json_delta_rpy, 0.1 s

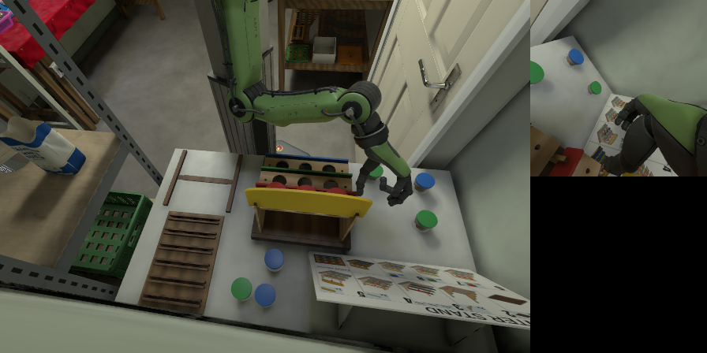R 504 -285 199, 10 -50 -86, 95 32 -7, 56, tips 15 11 125, 24 82 125, 6 82 125, -10 40 66. Base. Camera 473 -637 741, -33 40 -85, 82 57 -6

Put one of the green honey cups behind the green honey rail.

{"arm": {"position": {"x": 17.5, "y": 11.2, "z": -11.6}, "rotation": {"roll": 0.7, "pitch": 0.5, "yaw": 1.3}, "grip": 0.59}}
